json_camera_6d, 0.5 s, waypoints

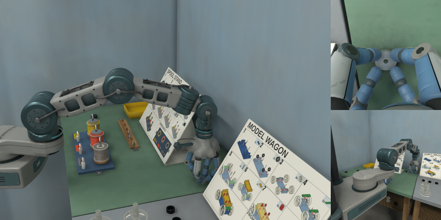R 132 233 1303, 0 92 39, 46 -35 82, 28, tips 0 -24 158, 23 0 157, 0 24 158, -24 0 157. Base. Camera 1544, 0 -92 -39
{"arm": {"position": [0.132, 0.233, 1.303], "rotation": [-0.888, -0.180, 0.423, 0.460, -0.347, 0.818], "gripper": 0.028, "thumb": [0.000, -0.024, 0.158], "index": [0.023, 0.000, 0.157], "middle": [0.000, 0.024, 0.158], "ring": [-0.024, 0.000, 0.157]}, "base": [0.000, 0.000, 0.000]}

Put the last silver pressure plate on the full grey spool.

{"arm": {"position": [0.132, 0.234, 1.303], "rotation": [-0.888, -0.178, 0.424, 0.460, -0.347, 0.817], "gripper": 0.026, "thumb": [0.000, -0.023, 0.157], "index": [0.019, 0.000, 0.157], "middle": [0.000, 0.023, 0.158], "ring": [-0.024, 0.000, 0.157]}, "base": [0.000, 0.000, 0.000]}
